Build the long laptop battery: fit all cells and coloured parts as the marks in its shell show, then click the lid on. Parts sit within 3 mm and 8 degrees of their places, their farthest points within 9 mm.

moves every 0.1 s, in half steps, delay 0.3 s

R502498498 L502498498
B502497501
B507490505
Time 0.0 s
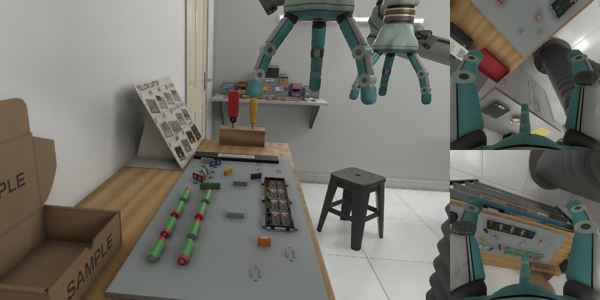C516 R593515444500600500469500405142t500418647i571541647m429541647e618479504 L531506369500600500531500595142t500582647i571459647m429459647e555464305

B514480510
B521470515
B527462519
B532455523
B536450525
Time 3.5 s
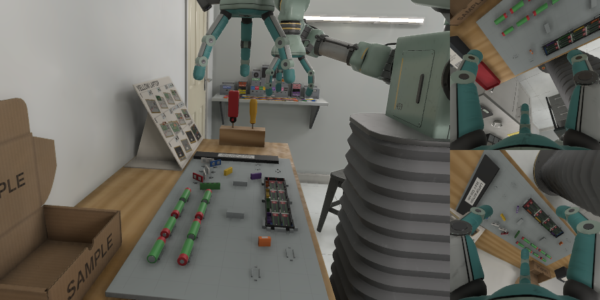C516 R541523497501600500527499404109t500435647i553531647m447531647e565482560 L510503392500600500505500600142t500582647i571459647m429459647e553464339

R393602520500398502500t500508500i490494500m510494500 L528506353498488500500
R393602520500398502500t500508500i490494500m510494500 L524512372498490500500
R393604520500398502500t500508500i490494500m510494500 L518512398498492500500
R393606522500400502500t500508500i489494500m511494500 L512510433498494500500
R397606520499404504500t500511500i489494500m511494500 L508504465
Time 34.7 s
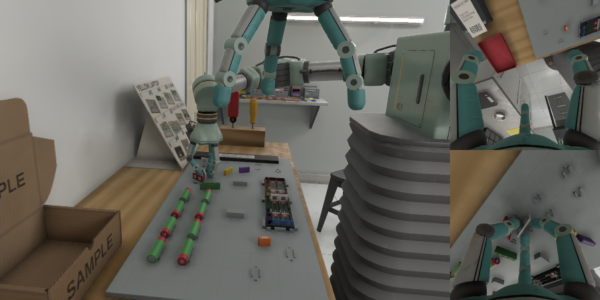C516 R489581494500600500599500517022t500482647i517510647m484509647e546510535 L517506349500600500493500600142t500582647i571459647m429459647e576470316

R504496501t500504500i496497500m505497500
R504494501t500501499i498499499m502499499
R504484503t500507496i491495495m508495495
R504470503t500512494i486492491m514492491
R504454501500498500500t500513494i486491491m514491491
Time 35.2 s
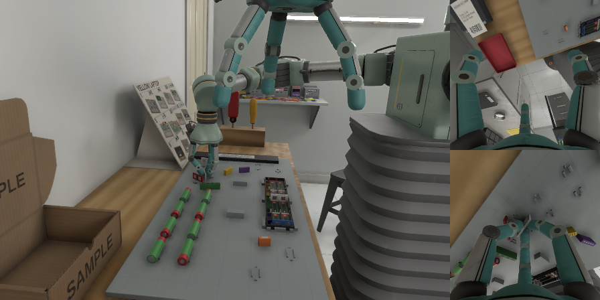C516 R489581494500600500599500517009t500488647i511506647m490506647e546510535 L517506349500600500493500600142t500582647i571459647m429459647e576470316

R507446495500496500500t500513493
R518454481502488500500i491492494m510491493
R533468465506478501500t500511494i492492494m509492493
R553484438510462500500m508492494
R569492419513450498500i493492495
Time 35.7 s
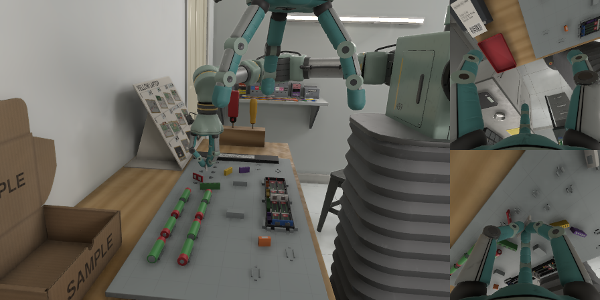C516 R490572493500600500598500520001t500490646i506505644m494505644e546504536 L517506349500600500493500600142t500582647i571459647m429459647e576470316

R580498400515440497500
R585498395515436495500
R588498392515436495500t500510495i494492495m507492495
R590498392516436493500m506492495
R590498392516436491500i491494494m509493494e478486393
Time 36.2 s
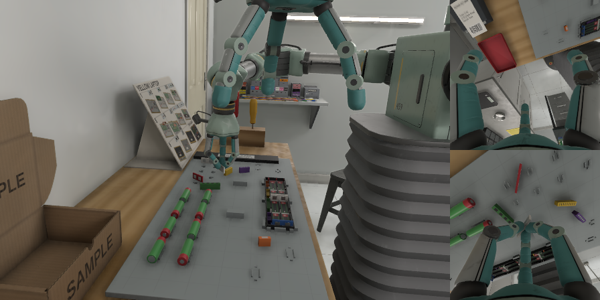C516 R505571474499599510583495555001t500490646i507505644m494505644e542499527 L517506349500600500493500600142t500582647i571459647m429459647e576470316

R590500394518436489500t500510495e482490381
R588502394517436487500
R585506399517438487500
R574512412515448486500
R561514430510458490500t500509495i493494495m508494494
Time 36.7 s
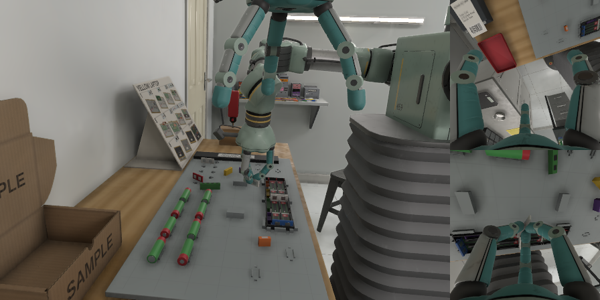C516 R524571450498597522546481587001t500490646i506505644m494505644e538495504 L517506349500600500493500600142t500582647i571459647m429459647e575470316

R541510454505474493500
R524506478503484494500
hold
R504498499i492493494m509493494
R502498500
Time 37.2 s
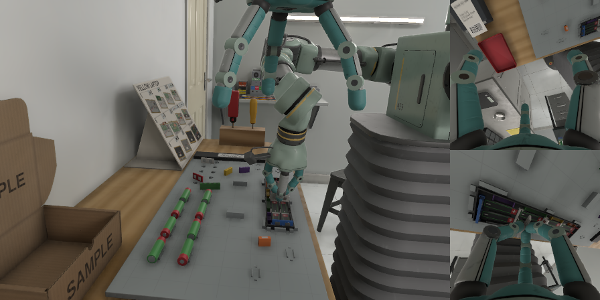C516 R536574435497595530516471594002t500490646i506505644m494505644e539495485 L517506349500600500493500600142t500582647i571459647m429459647e575470317

hold
hold
hold
hold
hold
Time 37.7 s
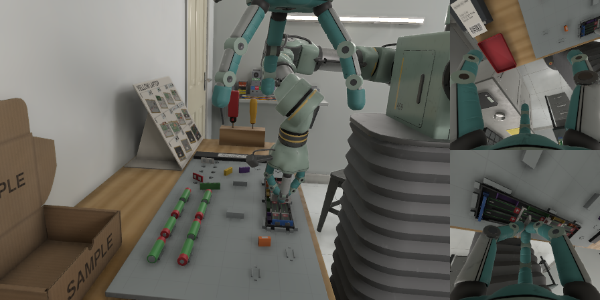C516 R536574435498595530515471594001t500490646i506505644m494505644e539495484 L517506349500600500493500600142t500582647i571459647m429459647e575470316

R502504502498502502500
R502510502497502504500
R502516502
R502518502
R502516502
R504512501498500500500
R508508501496498497500
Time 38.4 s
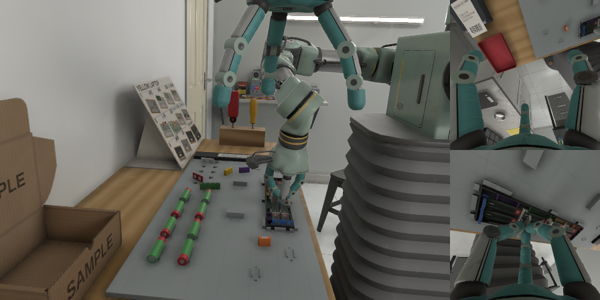C516 R536576435497596529516472595001t500490646i506505644m494505644e539497484 L517506349500600500493500600142t500582647i571459647m429459647e575470316

R510506504495496495500
R506504503493498493500
R502504502492500488500t500510495i491493494m509493494
R501502496492498488500
R499502494489494492500
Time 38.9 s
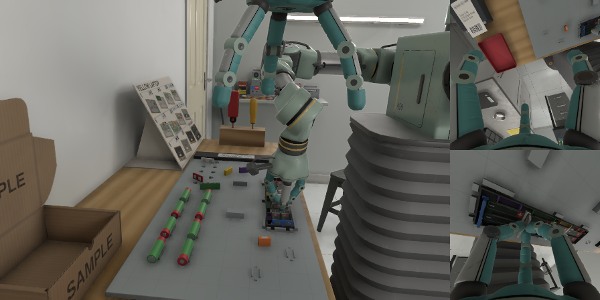C516 R537579435498596527515474595001t500490646i506505644m494505644e539500486 L517506349500600500493500600142t500582647i571459647m429459647e575470316

R498502498478494498500
R501502506467498504500
R503504515456500507500t500510495i491492494m510491493
R505506517456500507500
R504504513469500505500t500509495m509492494
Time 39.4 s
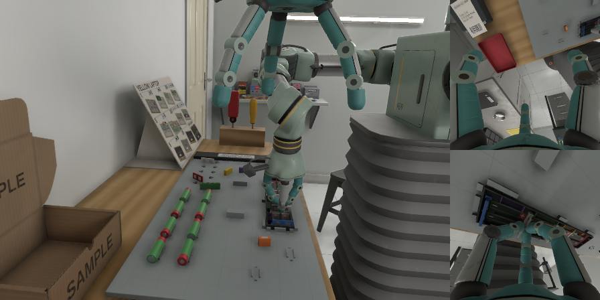C516 R536580434503599517511483598002t500491645i506506644m494506644e538503494 L517506349500600500493500600142t500582647i571459647m429459647e575470316

R503502509
Ri492493494
Rt500509495m508493494
Ri492494495
hold
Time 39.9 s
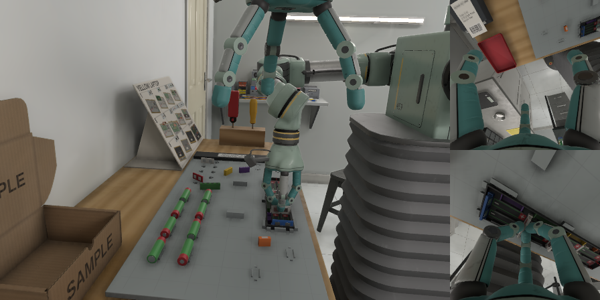C516 R536581436499600493511507599001t500490646i506505644m494505644e539509509 L517506349500600500493500600142t500582647i571459647m429459647e575470316

Rt500510495m509493494
Ri491493494
R504500503
hold
hold
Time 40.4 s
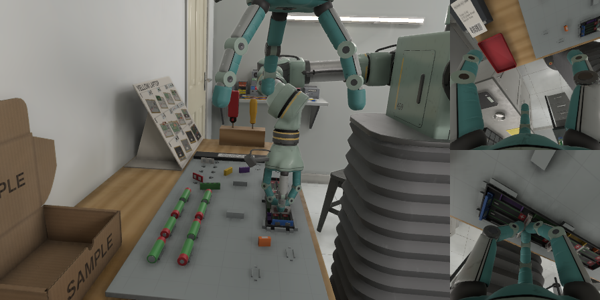C516 R536581436499600494511507599001t500490646i506505644m494505644e539509509 L517506349500600500493500600142t500582647i571459647m429459647e575470316

Rt500505497i496497497m504496497
R502498502t500501500i499500500m501500500
Rt500499500i501501500m499501500
Rt500497500i502501500m498501500
Rt500496500i503502500m497502500
Rt500495500i505502501m495502501
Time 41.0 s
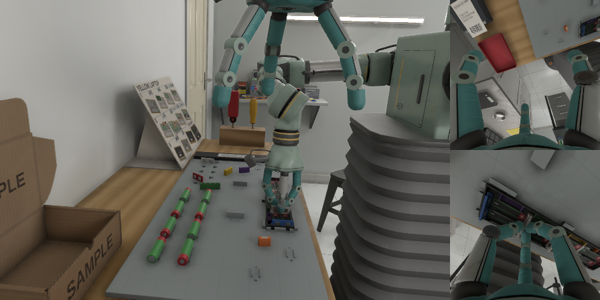C516 R537581436499600494511506599003t500489646i507506644m494506645e539509509 L517506349500600500493500600142t500582647i571459647m429459647e575470316

Rt500494500i506502501m494502501
Rt500494501i505501502m494501502
Rt500494501i504501501m496501501
Rt500494502
Rt500494502
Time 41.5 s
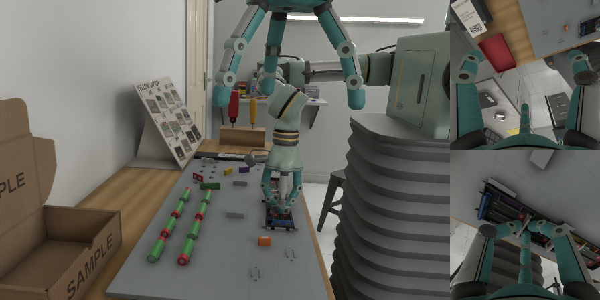C516 R536581436499600494511506599014t500485645i513508645m488508645e539509509 L517506349500600500493500600142t500582647i571459647m429459647e575470316

Rt500494503
R502494500t500493503m499500500
R502488498i501500501
R502482498502500500500t500493503
R504476499510498500500t500500501
R504476501512498500500t500504499
R502482500
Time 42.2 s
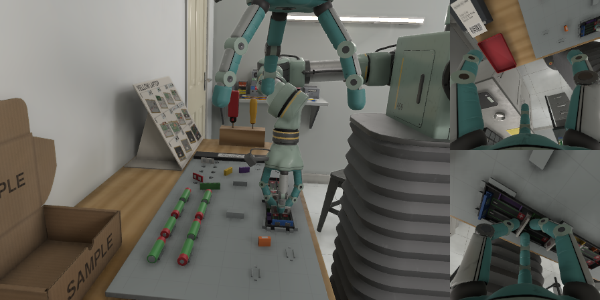C516 R536580436499600494511506599023t500478648i516509646m484509646e538508508 L517506349500600500493500600142t500582647i571459647m429459647e575470316

Rt500503499
R502496502502500500500
hold
hold
R502494500t500506500i495497500m504498500
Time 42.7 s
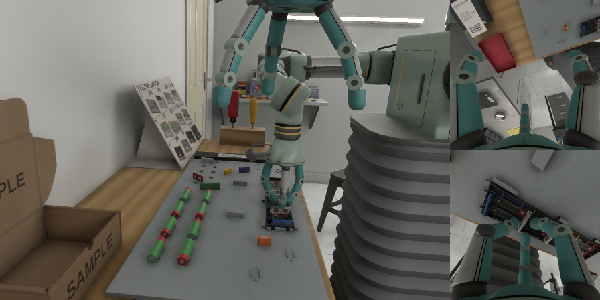C516 R537577436499600499510501599021t500481647i516509647m484509646e538504505 L517506349500600500493500600142t500582647i571459647m429459647e575470316

R502492500
Rt500506499i495497499m504498500
R504496503t500506499i495497499m504498500
R504500503t500505500i495497500m504498500
R504504503t500504500m504498500
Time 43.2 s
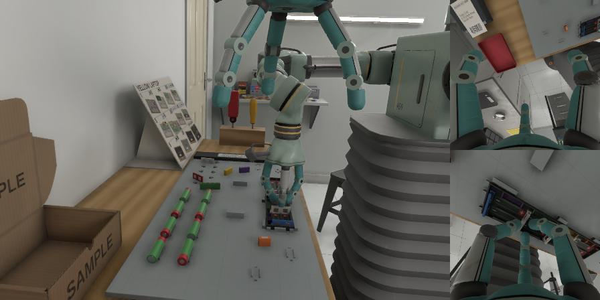C516 R536576436499600500510500599012t500487647i512507647m487507646e538503505 L517506349500600500493500600142t500582647i571459647m429459647e575470316

R502510502t500504500i496498500m504497500e500518498
R502514502t500504500i496498500m504497500
R502516502m505497500
R502514502t500504498i495497497m505497497
R504512503t500512494i485490490m514491491
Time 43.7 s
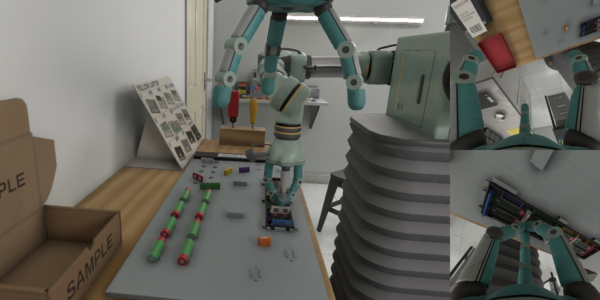C516 R537578436499600500510500599001t500493647i507504647m492505647e538505505 L517506349500600500493500600142t500582647i571459647m429459647e575470316

R504512503t500520488i475484480m524486481
Rt500524484i470481474m529482475
R503512505
hold
hold
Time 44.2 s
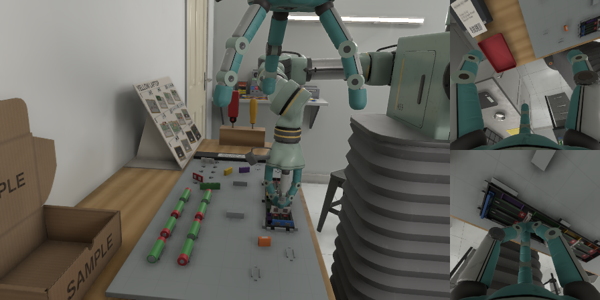C516 R537579436499600500510500599000t500496646i505505647m494505647e538506505 L518506349500600500493500600142t500582647i571459647m429459647e575470317

R503498505t500518488i474483478m525484479
R503484505t500505495i488491489m512491490
R504474503t500490500i505501498m495501498
R502466502t500486501i512505500m489506500
R497464508500502500500m490506501
R489464516500506500500t500493501
R469472537500514500500
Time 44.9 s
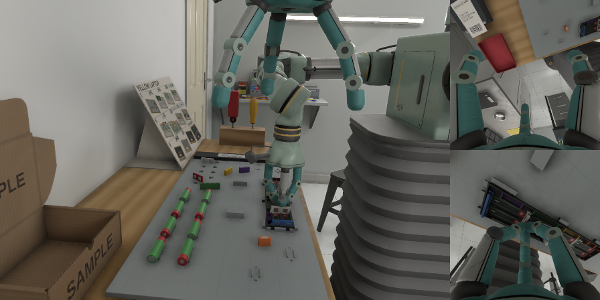C516 R536577436499600500510500599002t500490645i507504645m492504645e538504505 L517506349500600500493500600142t500582647i571459647m429459647e575470317

R445484557500522500500i501501500
R423494582500532500500
R410498596500538500500
R402498605500540500500
R398496606500542500500
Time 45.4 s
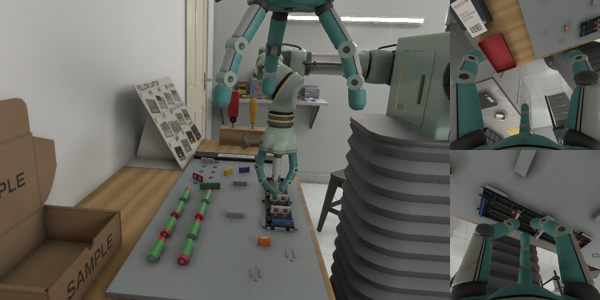C516 R530571443499600500520500598023t500481647i517509647m484510646e539500513 L517506349500600500493500600142t500582647i571459647m429459647e575470317

R398496608500542502500
R398498608500542502500
R400502606500540502500
R403506601500538500500
R415510589500534500500
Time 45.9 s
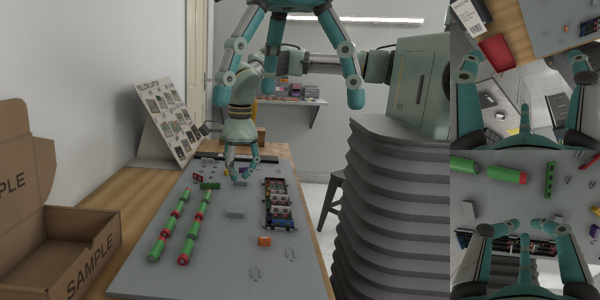C516 R507571466500600500550500587023t500481647i517509647m483510646e542500527 L517506349500600500493500600142t500582647i571459647m429459647e575470316

R435512572500528502500
R459510548502518502500
R479504527502510502500
R492500511
hold
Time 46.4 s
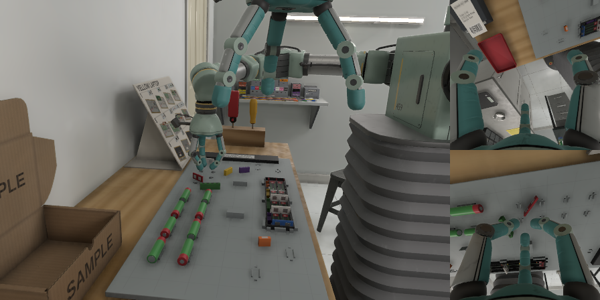C516 R487573486500600500571500570023t500481647i517509647m483510646e543502528 L517506349500600500493500600142t500582647i571459647m429459647e576470316

hold
hold
hold
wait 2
R504496501
hold
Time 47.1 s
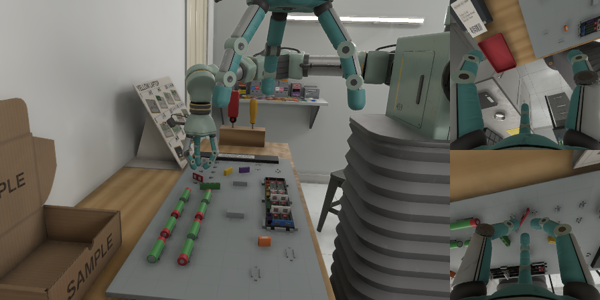C516 R485574488500600500573500568023t500481647i517509647m483510646e542503528 L517506349500600500493500600142t500582647i571459647m429459647e576470316

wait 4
R502508502
R502520502
R502530502498500500500
R502530502
R502524500
R502518500
R504510501
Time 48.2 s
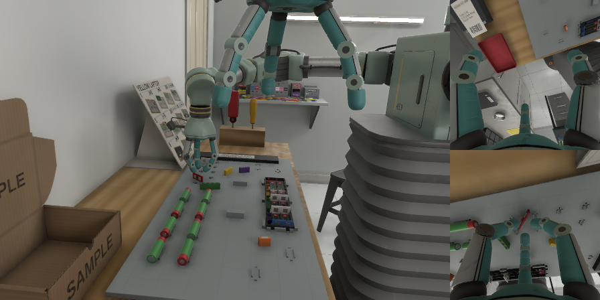C516 R485578488500600500573500568023t500481647i517509647m483510646e542506527 L517506349500600500493500600142t500582647i571459647m429459647e576470316

hold
hold
hold
Rt500505500i495498500m504498500
hold
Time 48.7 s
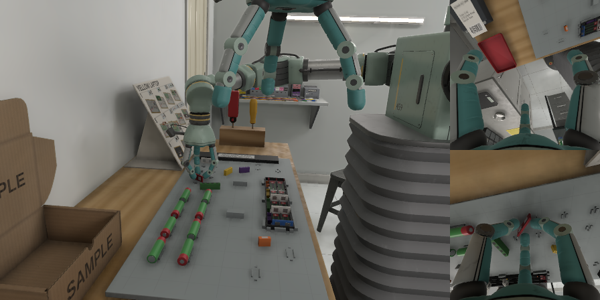C516 R485581488500600500573500568023t500481647i517509647m483510646e542507527 L517506349500600500493500600142t500582647i571459647m429459647e576470316

Rt500505500i495497500m504498500
Rt500505500i495497500m504497500
Rt500504500m504497500
R504494503t500503499i496497498m504498498
R504484503t500508496i490494494m510494494
R504470503t500511494i486492491m513492492
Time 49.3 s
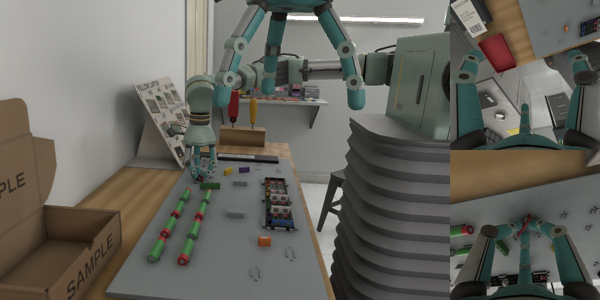C516 R485581488500600500573500568010t500488647i511506647m488507647e542507527 L517506349500600500493500600142t500582647i571459647m429459647e576470316

R506454503502500500500i490493494m509493495
R512446502502498500500i493493495m507494496
R530454501504490499500m506494496
R557470500508482499500t500509496i494494496e511478528
R593484500514470498500m505494497e517482542
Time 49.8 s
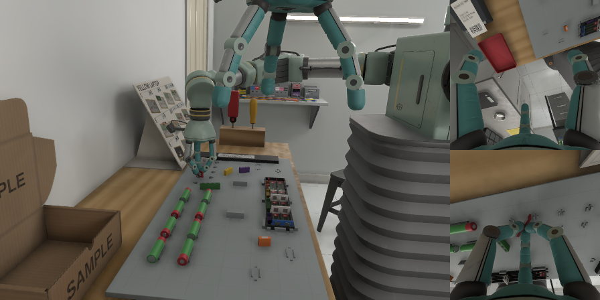C516 R485576488500600500573500568002t500489646i506505645m494505645e543503528 L517506349500600500493500600142t500582647i571459647m429459647e576470316

R624492499518460499500t500508496i495494496m504494497e520476546
R646496499521452498500e518472538
R657500499523450494500i496494497m503495497
R660504500524450492500t500507496i497494497
R655508499524450490500i497495498m502495498
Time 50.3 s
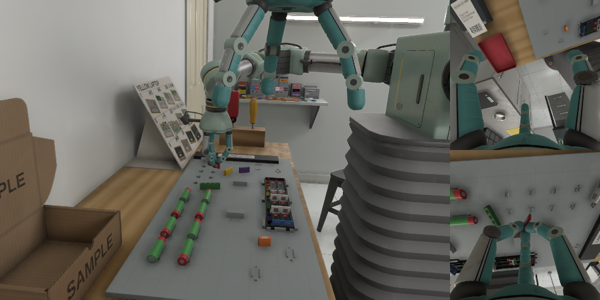C516 R502571488499600509558493581002t500489646i506505645m493505645e547497538 L517506349500600500493500600142t500582647i571459647m429459647e576470316

R634512499522456490500
R610514499518466491500t500510495i497494497
R573512501511478494500
R542508501507488495500
hold
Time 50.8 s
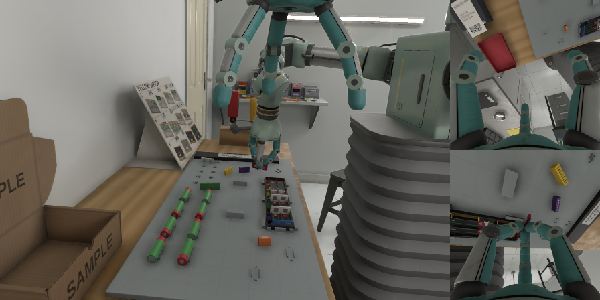C516 R535573488497596526523475594002t500489646i506504645m493504645e547492537 L518506349500600500493500600142t500582647i571459647m429459647e575470316

R508500501500498498500
hold
hold
Rm502494498
hold
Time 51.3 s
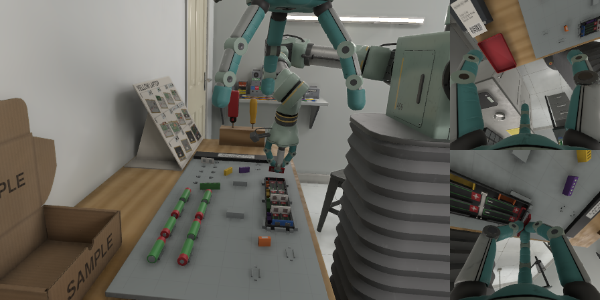C516 R542574488497595530515471594002t500489646i506504645m493504645e546492535 L517506349500600500493500600142t500582647i571459647m429459647e575470316

hold
Rt500509495i498493498m501494498
hold
hold
R502504500496502501500
R502510500493502503500
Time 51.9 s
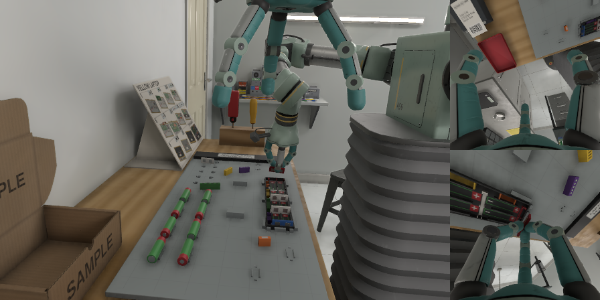C516 R542574488497595530515471594002t500489646i507504645m493504645e546492535 L517506349500600500493500600142t500582647i571459647m429459647e575470316

R504516501493502503500
R504516503
R504516503
R502512502
R506510501496498499500
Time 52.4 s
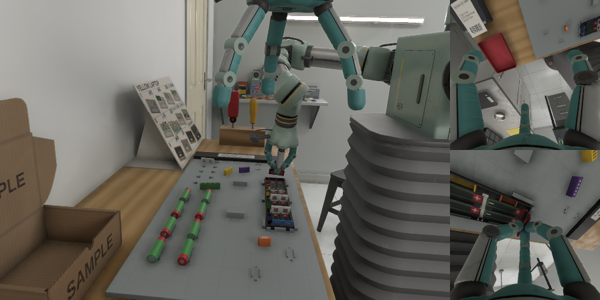C516 R542577488497596527517474595002t500489646i506504645m493504645e547495537 L517506349500600500493500600142t500582647i571459647m429459647e575470316

R508506501494496497500
R508504503493496493500
R502502502492498488500
R498502498492498488500t500508496i493496495m507496496
R497504493489494492500
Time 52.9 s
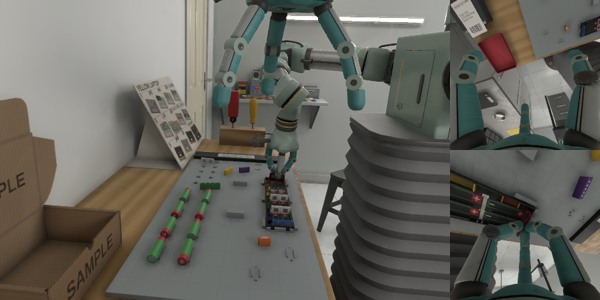C516 R543579488498597524514476596002t500489646i507504645m493504645e547497539 L517506349500600500493500600142t500582647i571459647m429459647e575470316

R498504498478494498500
R501504506467498504500t500509496i492494495m507495495
R503504515456500507500m507493495
R505506519456500507500
R503504515469500505500
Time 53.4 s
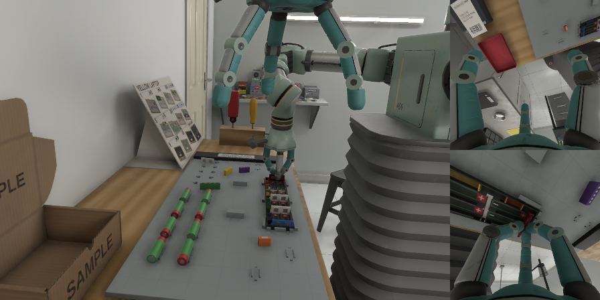C516 R542580487502599512511488599002t500490646i506506645m494506645e551500546 L517506349500600500494500600142t500582647i571459647m429459647e575470316

hold
Ri493494496m507495496
Rt500507496i494495496m506495496
hold
R504500503t500505497i496496497m504496497
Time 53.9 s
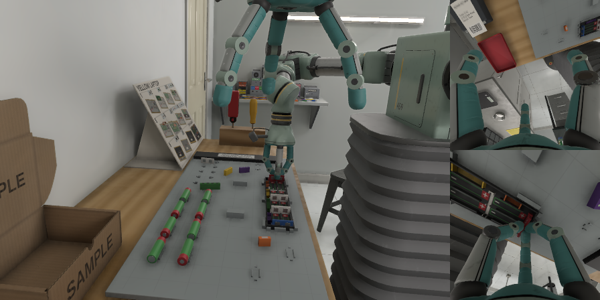C516 R542581489499600491511509599001t500490646i506505645m494505645e561505560 L518506349500600500493500600142t500582647i571459647m429459647e575470316

Rt500502499i499499499m502499499
R504498503t500499500i501500500m499501500
Rt500498500i502501500m498501500
R502496502t500497500i503502500m497502500
R502492502t500497500i504502500m496502500
R502484500t500495500i506503501m495502501
